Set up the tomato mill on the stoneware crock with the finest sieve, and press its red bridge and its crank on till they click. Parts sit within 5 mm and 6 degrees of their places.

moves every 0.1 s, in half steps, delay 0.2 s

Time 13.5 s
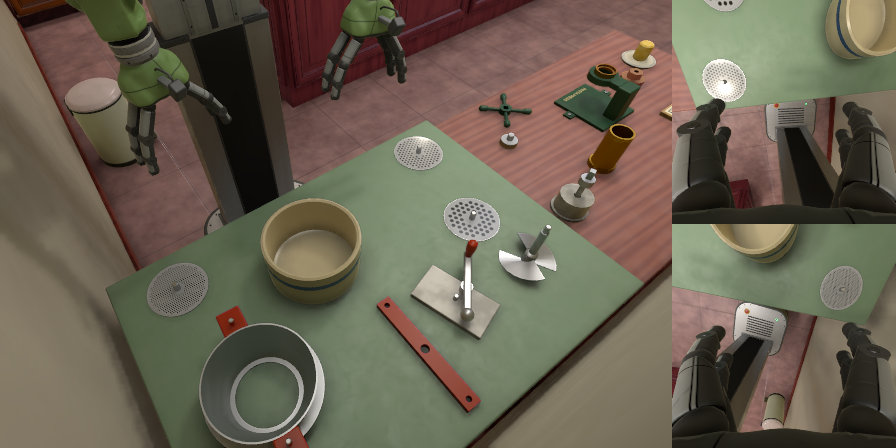C553 R433614383510600500432507427126t518426647i518574647m482574647r482426647e396579447 L510618424496599485413489453126t518574647i518426647m482426647r482574647e481586497

hold
R500502497499502499500t500506500i500494500m500494500r500506500
R501504490497504500500t500512500i500489500m500489500r500511500
R503508476492508500500t500511500i500489500m500489500r500511500
R504514463489514501500t500509499i500490499m500490499r500510499
R505520447483520498500t500506500i500489500m500489500r500511500
R507526433480526498500t500505500i500489500m500489500r500511500
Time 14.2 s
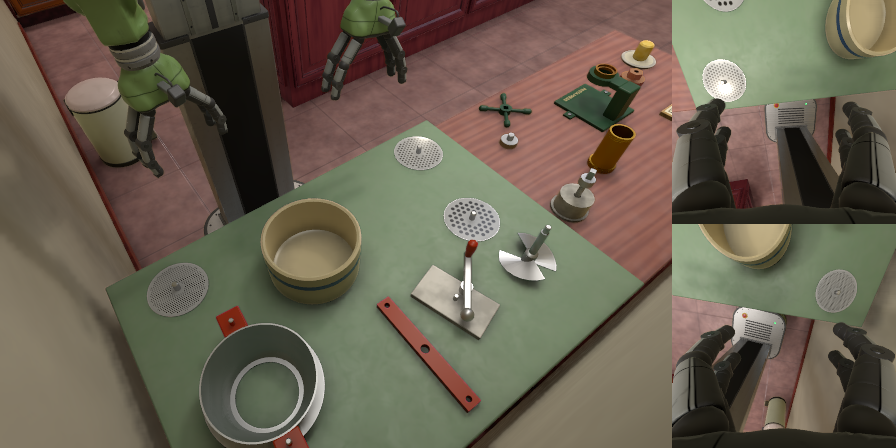C553 R433616379510599496429504430108t518438647i518562647m482562647r482438647e396581446 L510618424496599485413489452126t518574647i518426647m482426647r482574647e481586497

R506528425477528495500t500505500i500488500m500488500r500512500
R509530422476528494500t500507500i500489500m500489500r500511500
R507530420474528493500t500508500i500489500m500489500r500511500
R507530420474530493500t500508500i500488500m500488500r500512500
R507530420473530491500t500509500i500488500m500488500r500512500
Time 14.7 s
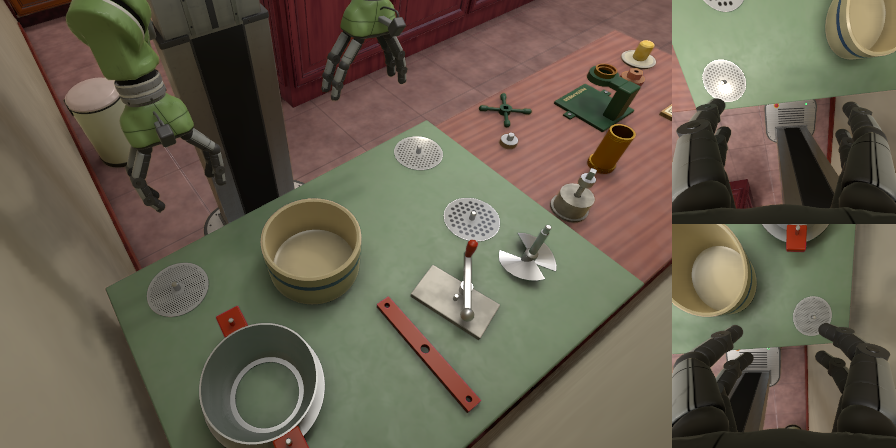C553 R435623360510597477415496448082t518448647i518545647m482545647r482455647e399591440 L510618424496599485413489452126t518574647i518426647m482426647r482574647e481586497

R509532422473528491500t500509500i500488500m500488500r500512500
R509532422473526489500t500509500i500488500m500488500r500512500
R509532422474526487500t500511500i500488500m500488500r500512500
R509530422472526486500t500512500i500488500m500488500r500512500
R508532423472526486500t500512500i500494500m500494500r500506500
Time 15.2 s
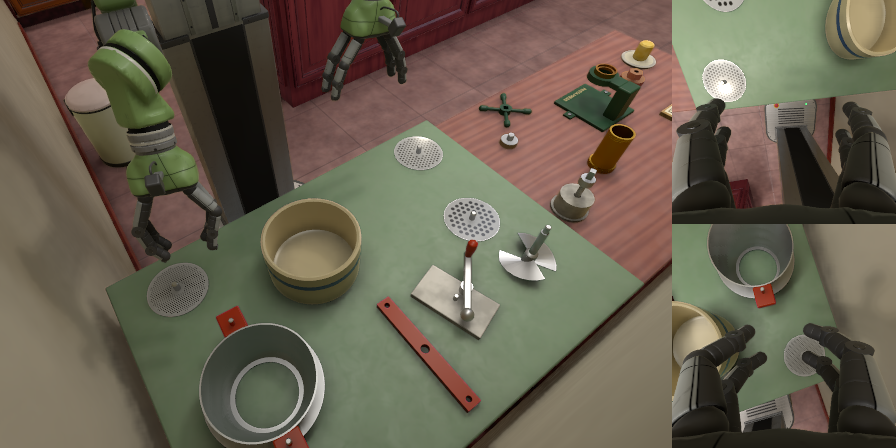C553 R438632336508587452403495475047t518463647i518526647m482526647r482474647e402600433 L510618424496599485413489452126t518574647i518426647m482426647r482574647e481586497

R508532423474526484500t500512500i500495500m500495500r500505500
R507532420474524481500t500502499i500497499m500497499r500503499
R509532422474524481500t500510496i500482493m500482493r500518493
R506532425474522481500t500503500i500499500m500499500r500501500
R507528433475518483500
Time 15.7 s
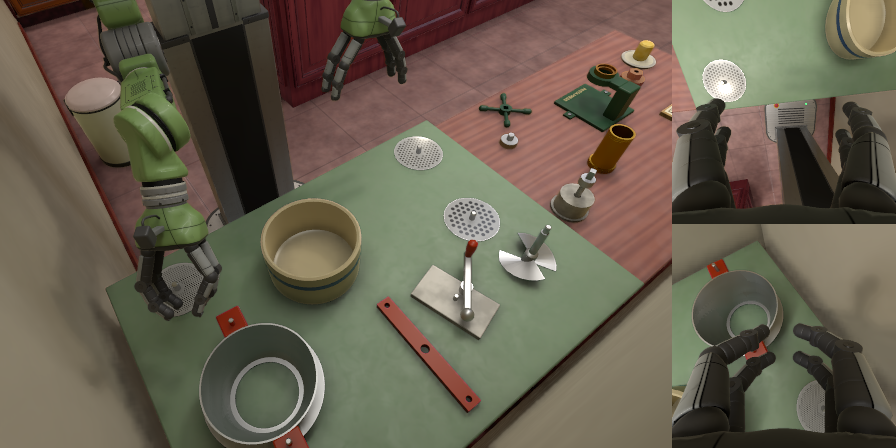C553 R440640315506573432400506497021t518477646i518515645m482515645r482485645e405604427 L510618424496599485413489452126t518574647i518426647m482426647r482574647e481586497

R506524443479516484500t500501502i500508503m500508503r500492503
R505516462484512488500
R503510476490508493500 L499498504
R502506489496504496500
R501500496497502497500
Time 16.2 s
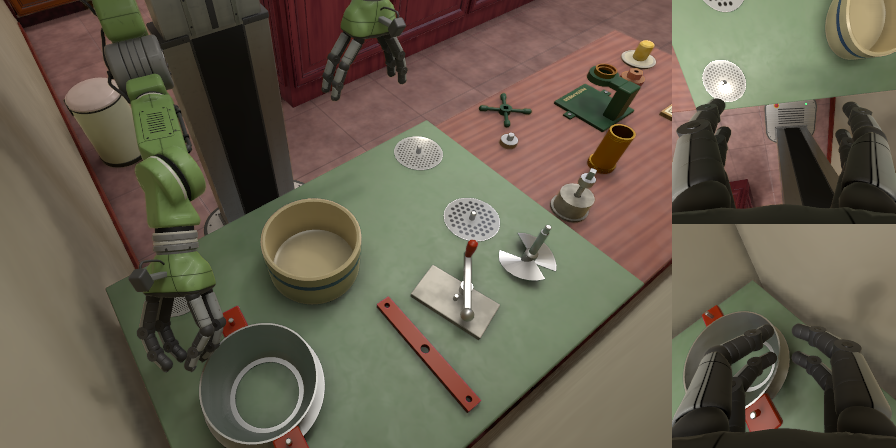C553 R441645301505562422402518508019t518482647i518517646m482517646r482483646e407605421 L510618424496599485413489452126t518574647i518426647m482426647r482574647e481586497

hold
hold
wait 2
R497498503
hold
hold
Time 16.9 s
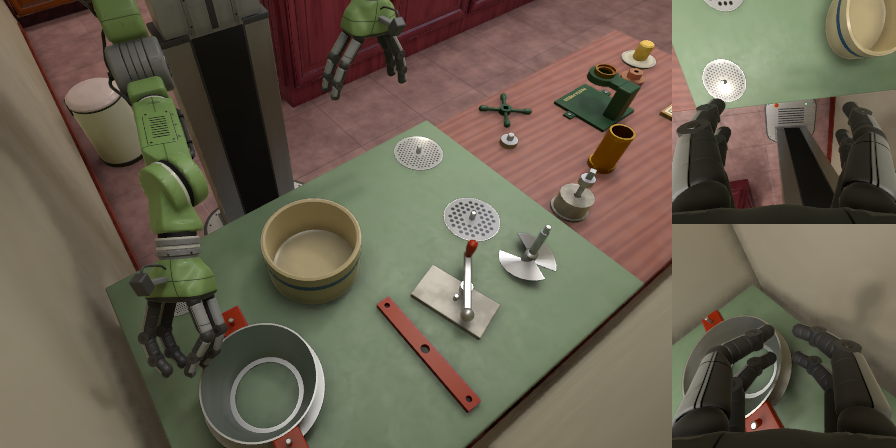C553 R442646300505560420402519509019t518482647i518517647m482517647r482483647e408606420 L510618424496599485413489452126t518574647i518426647m482426647r482574647e481586497

hold
R500504503
R503510503
R507520501
R510526501
R513532501
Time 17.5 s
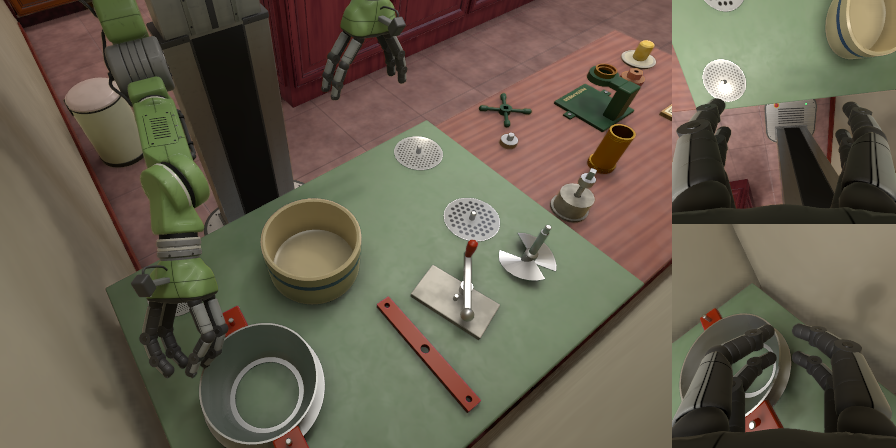C553 R442647300505560420402519509019t518482647i518517647m482517647r482483647e408606421 L510618424496599485413489452126t518574647i518426647m482426647r482574647e481586497

R513536501500498500500
R513536501
R511532502t500503500i500497500m500497500r500503500
R509524502t500505500i500495500m500495500r500505500
R504514501t500505500
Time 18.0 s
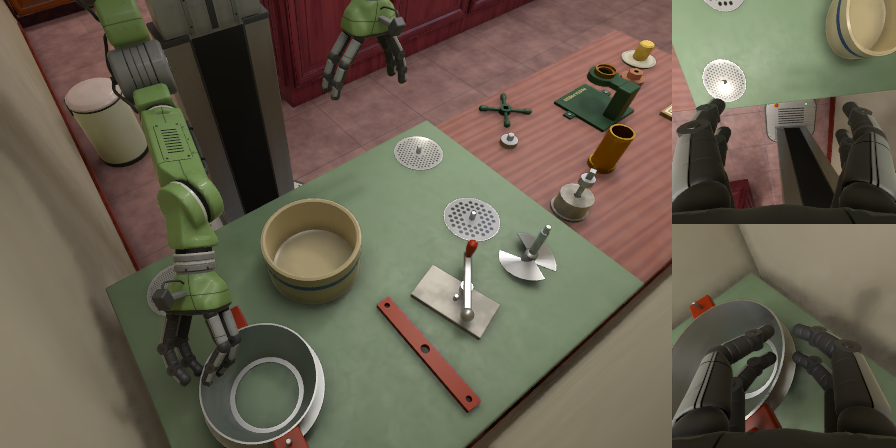C553 R446657300505561421402519508018t518483647i518517647m482517647r482483647e409607418 L510618424496599485413489452126t518574647i518426647m482426647r482574647e481586497

R501506501t500505500i500495500m500495500r500505500e501510499 Le500498500
Rt500505500i500495500m500495500r500505500
Rt500505500i500495500m500495500r500505500
Rt500505500i500495500m500495500r500505500
Rt500505500i500499500m500495500r500501500
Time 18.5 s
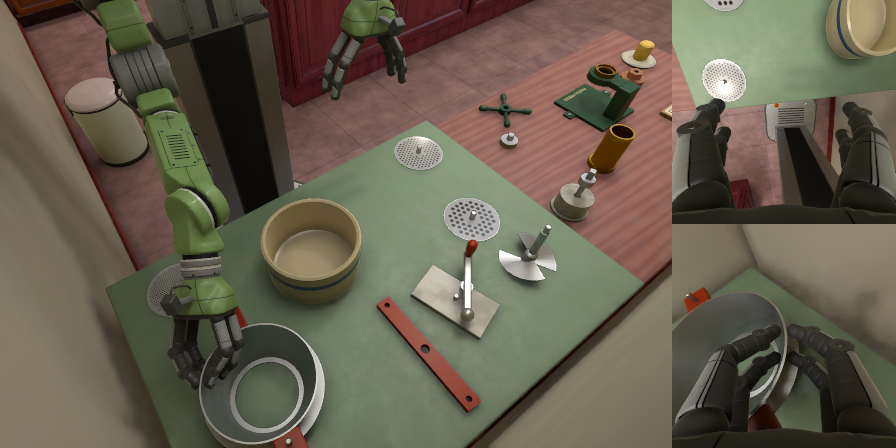C553 R446659300505561421402519508003t518491647i518510647m482510647r482489647e410608418 L510618424496599485413489452126t518574647i518426647m482426647r482574647e480586497

Rt500506497i500489495m500491496r500511495
Rt500519488i500470481m500472482r500531481
R496494502498500496500t500529478i500456466m500460467r500544466
R493484505497500492500t500531477i500454462m500458464r500545462
R493468510497498489500t500531476i500454460m500457462r500545461
R495454517495496485500i500455461r500544462
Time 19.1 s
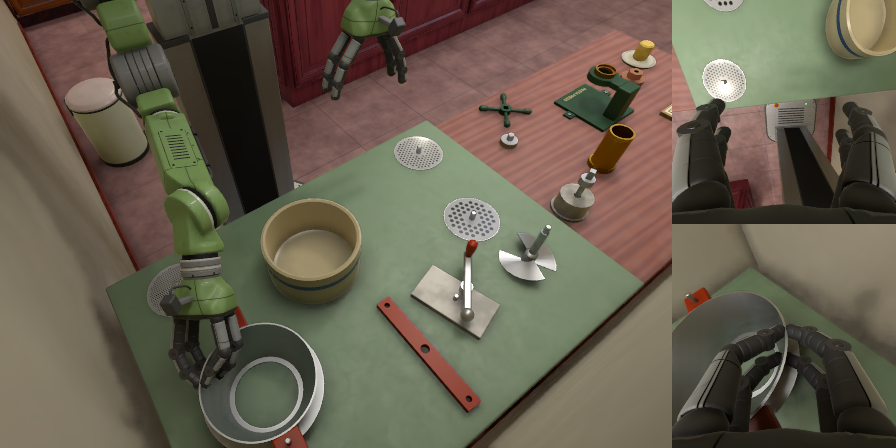C553 R446659300506560421403521508000t518496645i518508646m482505645r482493646e409608419 L510618424496599485413489452126t518574647i518426647m482426647r482574647e480586497

R499438528495494485500i500456462r500544463
R503426541495492487500i500457464m500457463
R512414552497488492500i500459466
R518414560498486496500
R521416563500484497500
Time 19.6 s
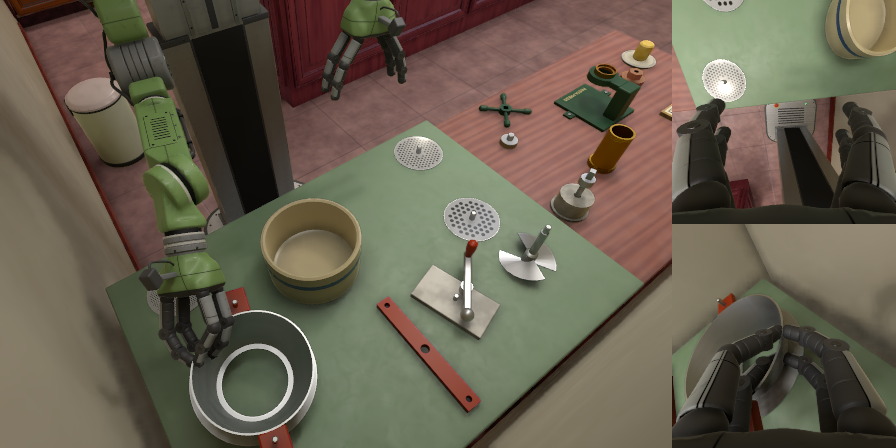C553 R446646307516557419405531503000t518493646i518505644m482505645r482493646e404608429 L510618424496599485413489452126t518574647i518426647m482426647r482574647e480586497

R523426567500484497500
R528440574499484499500
R531458582499484499500
R533476592500484497500
R534488596500484497500
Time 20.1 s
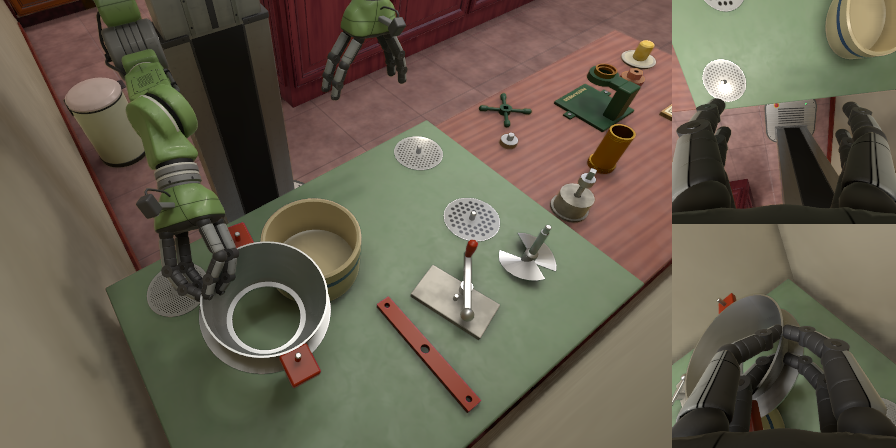C553 R452628324527557422405531489000t518493646i518505644m482505645r482493646e398606441 L510618424496599485413489452126t518574647i518426647m482426647r482574647e481586497

R534498596500484497500
R533502592500484497500
R528510579500486497500
R521518560500490497500
R513524536500494497500t500534474i500459467m500457464r500544461
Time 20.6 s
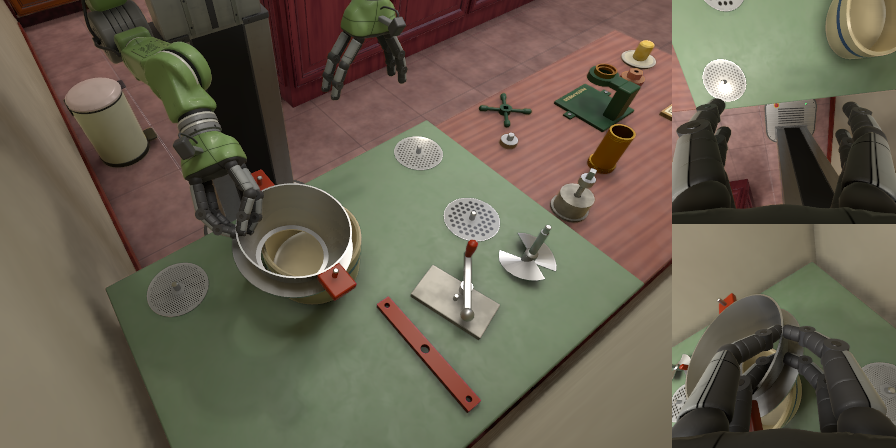C553 R461626348537557427408531477000t518493646i518505644m482505645r482493646e387603452 L510618424496599485413489452126t518574647i518426647m482426647r482574647e481586497

R507526520500496497500
R503522508
R502514504
R500506503501500496500
hold
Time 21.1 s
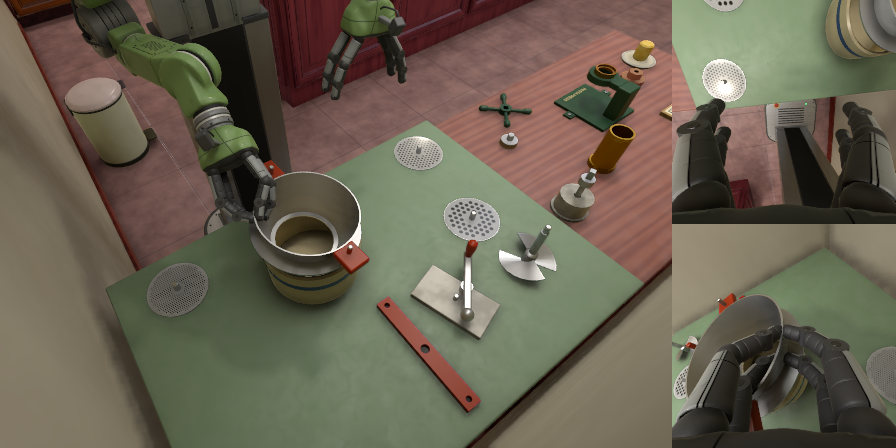C553 R463632354541557428409531473000t518493646i518505644m482505645r482493646e384603454 L510618424496599485413489452126t518574647i518426647m482426647r482574647e481586497

hold
R499496504500500492500
R497496506499500486500
R496500510499500480500
R496506510499500477500
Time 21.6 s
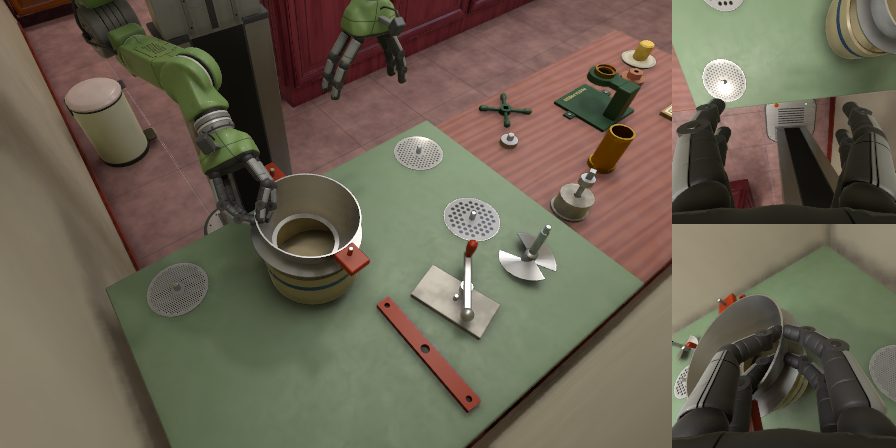C553 R464633355542556429410533473000t518493646i518505644m482505645r482493646e384603455 L510618424496599485413489452126t518574647i518426647m482426647r482574647e481586497

R498518509499500483500t501535474i500459468
R499526504499500489500
R499532504
R499530501
R500526503
